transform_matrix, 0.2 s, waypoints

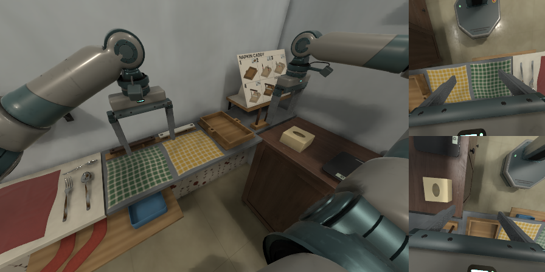R 416 -604 217, 0 0 -100, 0 100 0, 128. L 516 -91 228, 0 0 -100, 0 100 0, 128. Base. Camera 129 -50 532, 67 -41 -62, -53 -85 0
right matrix: -1.000 0.001 -0.004 0.416 0.001 1.000 0.003 -0.604 0.004 0.003 -1.000 0.217; gripper: 0.128
left matrix: -1.000 0.000 -0.005 0.516 0.000 1.000 0.004 -0.091 0.005 0.004 -1.000 0.228; gripper: 0.128
base: 0.000 0.000 0.000

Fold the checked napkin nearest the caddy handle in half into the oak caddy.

right matrix: -1.000 0.001 -0.003 0.415 0.001 1.000 0.003 -0.603 0.003 0.003 -1.000 0.219
left matrix: -1.000 0.000 -0.003 0.515 0.000 1.000 0.004 -0.090 0.003 0.004 -1.000 0.229
base: 0.024 -0.040 -0.004
